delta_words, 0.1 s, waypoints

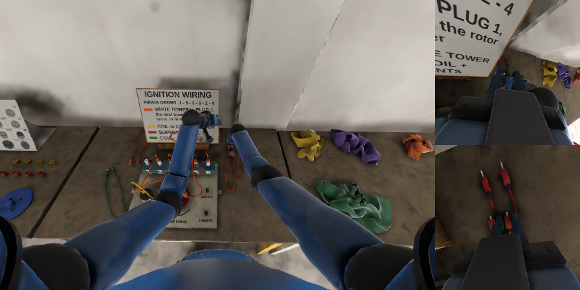R 108 799 616, 4 94 33, 99 0 -12, 20. L -4 593 605, 42 68 60, 89 -42 -16, 25. Base. Head 0 52. Camera 815, 0 79 62, 100 0 0

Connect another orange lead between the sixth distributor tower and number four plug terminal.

R left 1 down 6 near 6 tipaway 1 L right 1 away 1 tipaway 0 B500500500 E502500
